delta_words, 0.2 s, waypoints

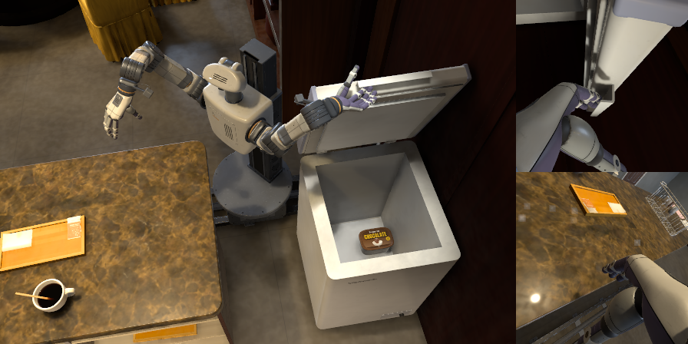R -542 1320 1054, 0 100 0, -69 0 -72, 96, tips 15 -12 123, 21 106 124, 4 106 125, -13 107 122, -28 104 102. L 270 1082 1017, 61 -36 70, -43 -90 -8, 96, tips 15 12 123, 21 -105 124, 6 -100 127, -13 -107 122, -28 -104 102. Base. Camera 2352, -4 84 54, 100 5 0

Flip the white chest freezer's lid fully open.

R near 1 tipaway 0 L near 3 tipaway 0t500500500i500500500m499503501 B500500500
